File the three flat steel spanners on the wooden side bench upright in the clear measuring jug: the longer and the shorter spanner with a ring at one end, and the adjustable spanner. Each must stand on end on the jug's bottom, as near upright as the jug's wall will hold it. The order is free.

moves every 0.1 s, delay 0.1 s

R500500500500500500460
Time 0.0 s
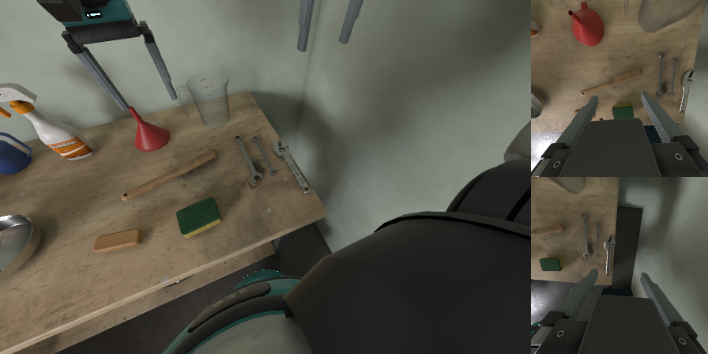C556 R526536347500600500592500539080e577491305 L443554330500600500592500539080e412505270

R497506501500500500460 L496500496
R493515502499500499460 L489500490
R486525503496500498460 L479500483
R479534505494500498500 L471500476
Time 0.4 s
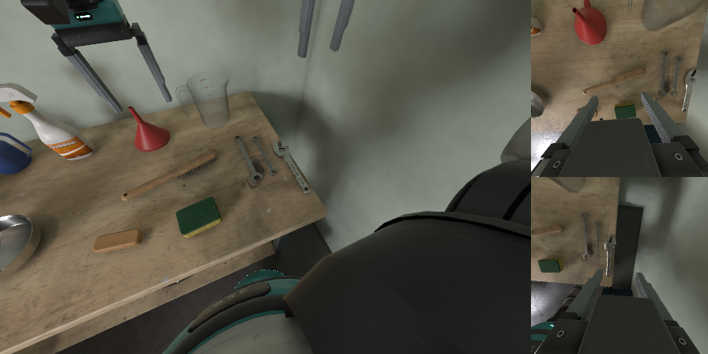C556 R524540348501600498592500539057e576491306 L440554327500600500592500539080e410505268

R474539507493500497500 L466500471
R470541508493501497500 L465500468
R468542508494501497500e461511520 L465500468
R469542508494500497500e459514518 L466500470
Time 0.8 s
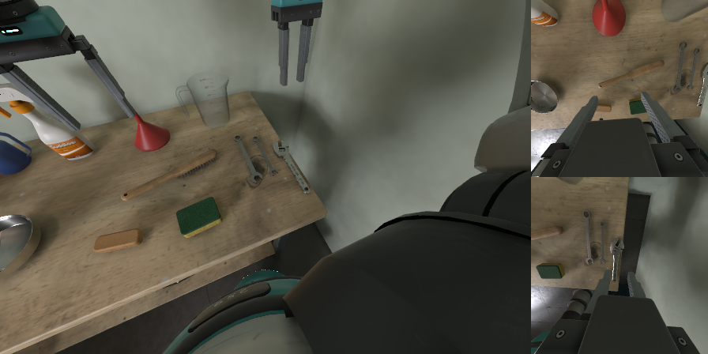C556 R514555350505599489592500539030e564495314 L427554316500600501592500539080e398507255

R471542508494500498500 L471500475
R473545507494500498500 L478500481
R476547506494500498500 L487500488
R481549505495500498500e467540510 L495500495
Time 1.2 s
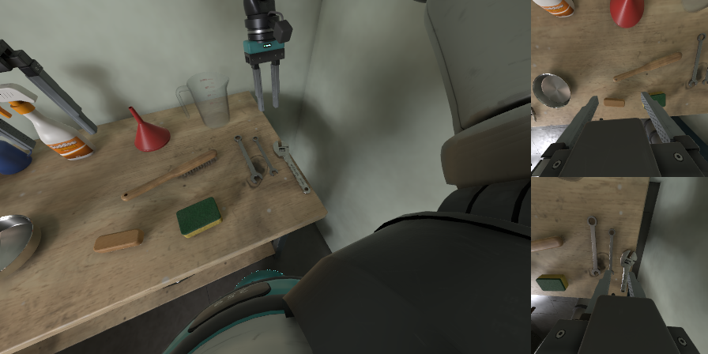C556 R500577354509597478592500538030e546505322 L414554304500600501592499539080e391509243

R486549504496500498500e472539505
R492549502497501499500e476534503
R495541501498500499500
R498531501
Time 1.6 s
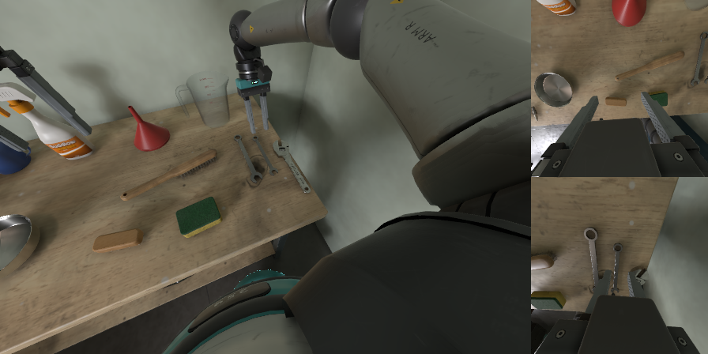C556 R495597355512595471593500538030e533520324 L413554304500600500592500539080e391509241

R500519501
L500500500
R500501500
hold
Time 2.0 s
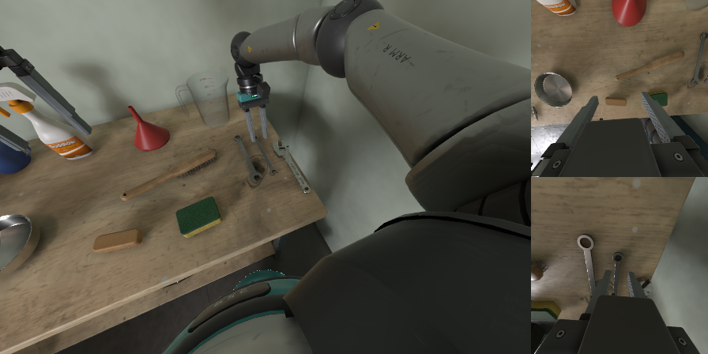C556 R494604355512595471592500538030e529526324 L413554304500600500592500539080e391509242

hold
R500501500
R499504500
R499506499
R499505499
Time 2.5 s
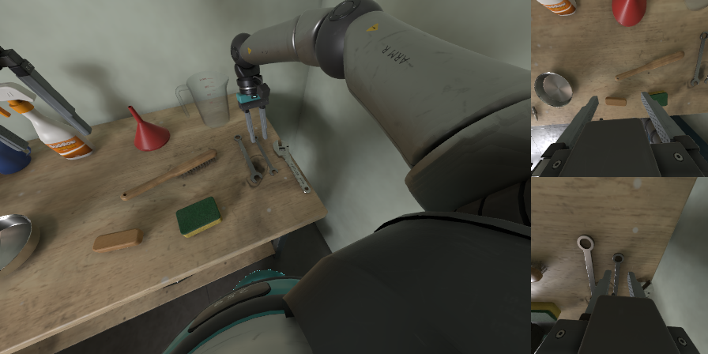C556 R494605355512595471592500538030e529527324 L413554304500600500592500539080e391509242

R499505499
R499506499
R499506499
R499506499
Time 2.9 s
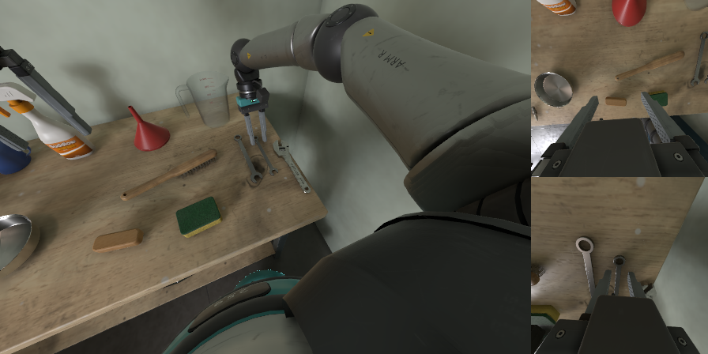C556 R494608355512595471592500538030e529528324 L413554304500600500592500539080e391509242

R500506500
R500505500
R500500500
hold
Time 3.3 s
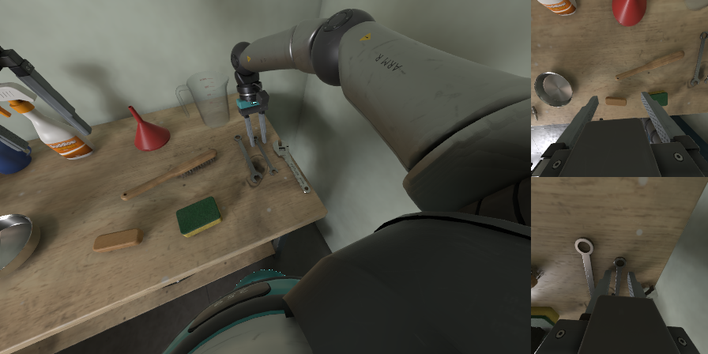C556 R494609355512595471592500538030e528529324 L413554304500600500592500539080e391509242

hold
hold
hold
hold
R500500500501500500470
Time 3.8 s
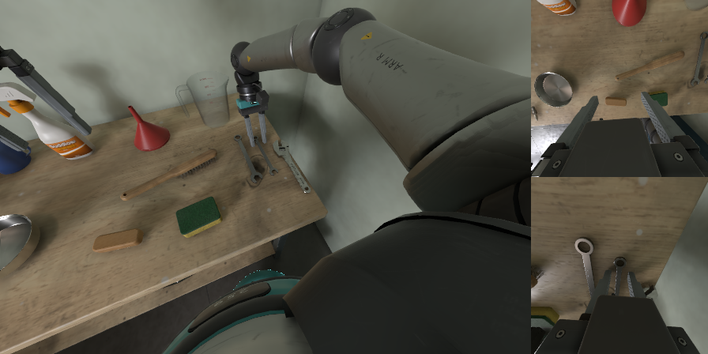C556 R494609354512595471592500538030e529529324 L413554304500600500592500539080e391509242

hold
hold
hold
hold
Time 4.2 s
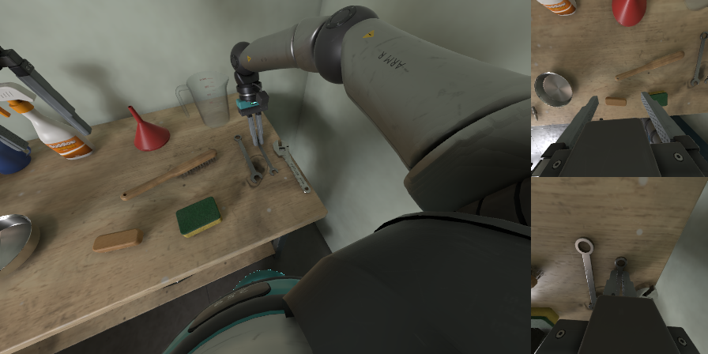C556 R494609354512595472592500538009e529529324 L413554304500600500592500539080e391509242

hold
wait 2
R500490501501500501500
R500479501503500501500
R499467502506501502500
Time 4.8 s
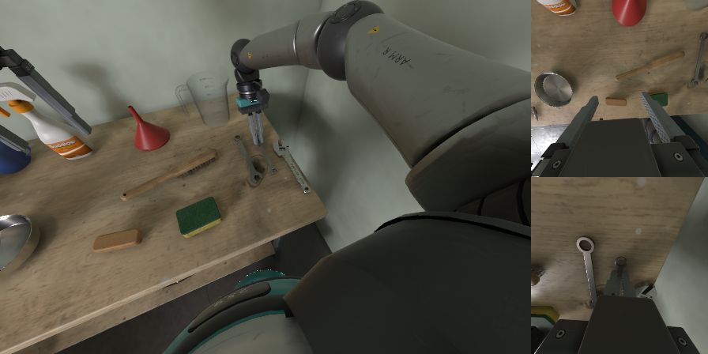C556 R494606355511596473592500538008e530527324 L413554304500600500592500539080e391509241

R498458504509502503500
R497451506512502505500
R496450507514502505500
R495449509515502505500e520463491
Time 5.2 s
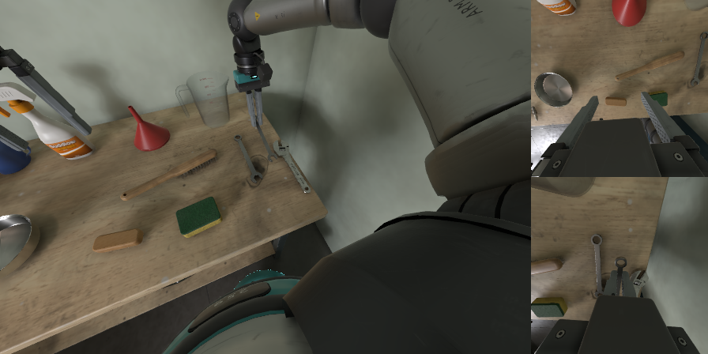C556 R493588357505599489593499536008e540514324 L413554304500600500592500539080e391509241

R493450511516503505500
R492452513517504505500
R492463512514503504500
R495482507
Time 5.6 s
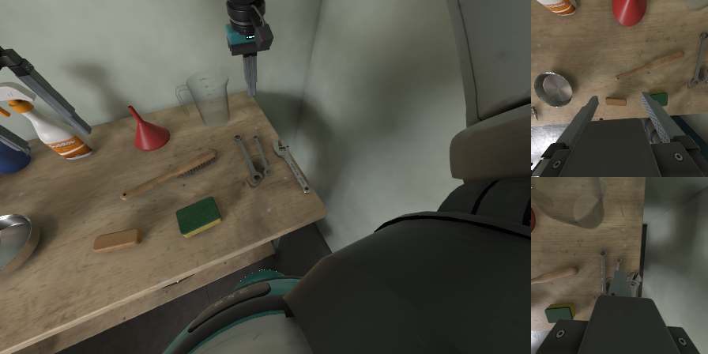C556 R490566362498599513595498531000e548499320 L413553304500600500592500539080e391509242

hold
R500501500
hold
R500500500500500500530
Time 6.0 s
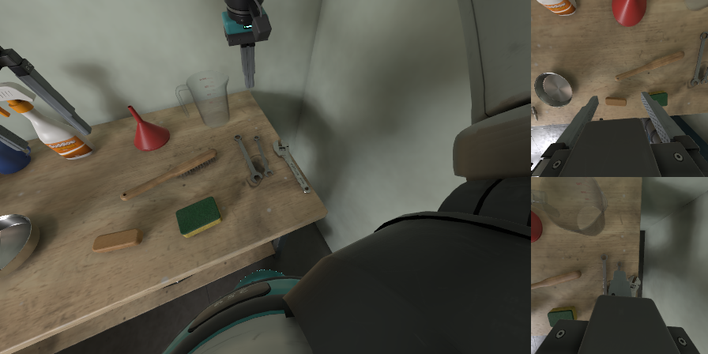C556 R489564362497599516595498530000e549497319 L413553304500600500592500539080e391509242

R501505499498500500500
R502513498496500499500
R503521495492501498500
R503527493488502497500
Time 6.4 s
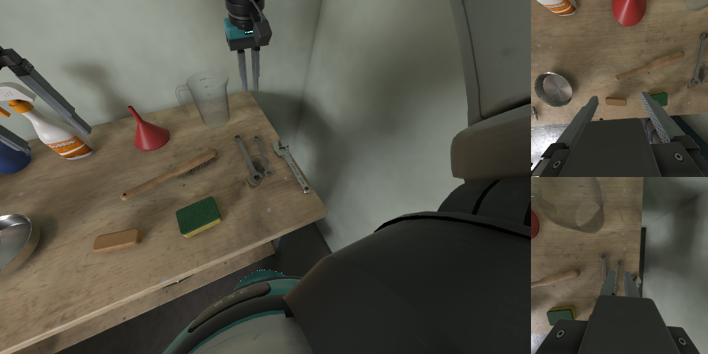C556 R490568362498599512595498530021e548498319 L413553304500600500592500539080e391509242

R505531492486502497500
R507534490485501496500
R507538489485501496500
R506542490485502496500
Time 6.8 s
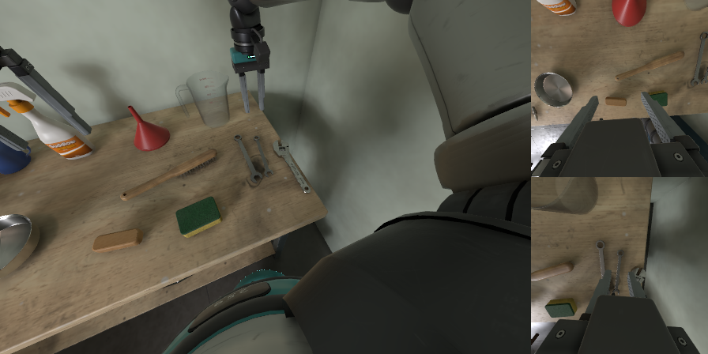C556 R492581358504599490596499528030e543507323 L413553304500600500592500539080e391509242

R504543492486502497500
R503541494488501497500
R502534496493500498500
R501526498
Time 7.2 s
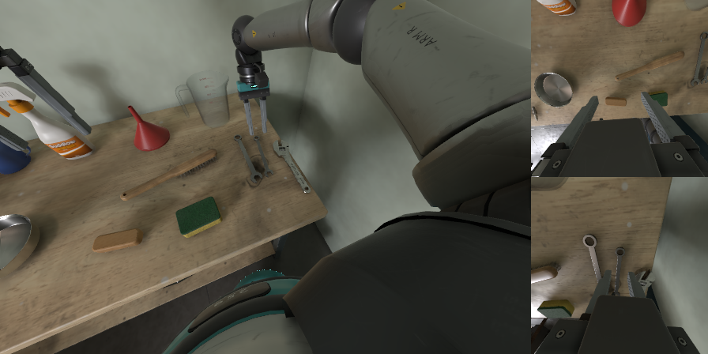C556 R494597355507596472596500526030e534522324 L413553304500600500592500539080e391509241

R501515500500500500500
R500506500
R499501501
hold
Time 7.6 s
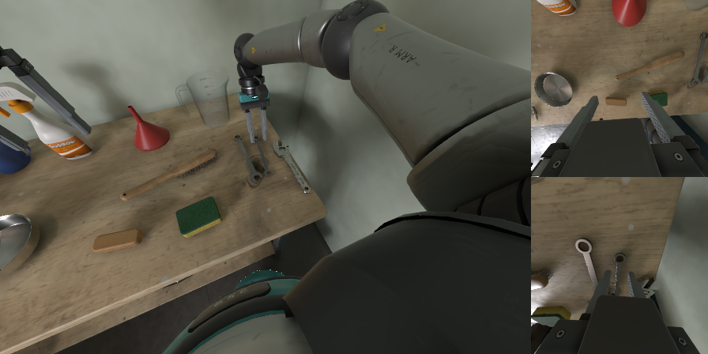C556 R494605354508595470596500526030e532527324 L413553304500600500592500539080e391509241

hold
R500502500
R500504500
R500505500
R500505500
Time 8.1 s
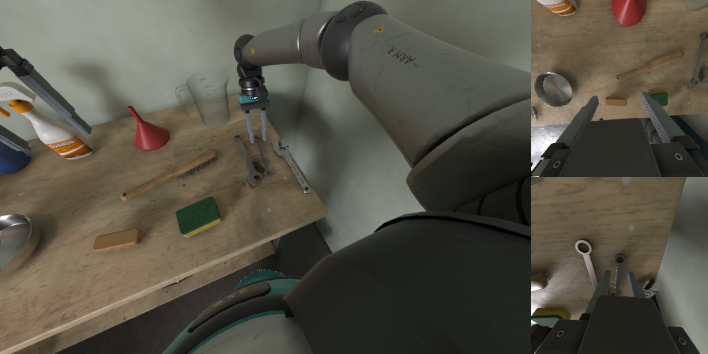C556 R494606354508595470596500526030e531528324 L413553304500600500592500539080e391509242

R500506499
R500506500
R501506500
R500505500
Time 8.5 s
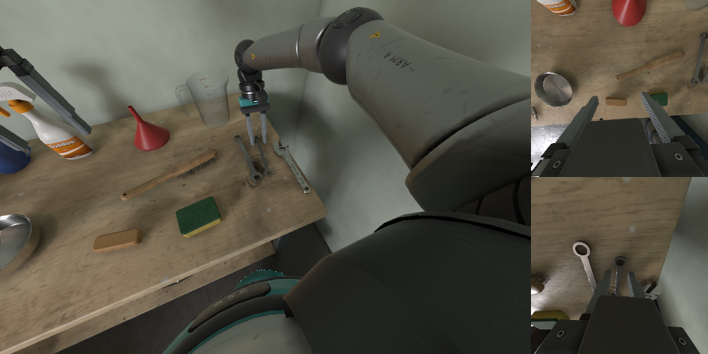C556 R494608354508595470596500526030e531529324 L413553304500600500592500539080e391509242

R500500500
hold
hold
hold
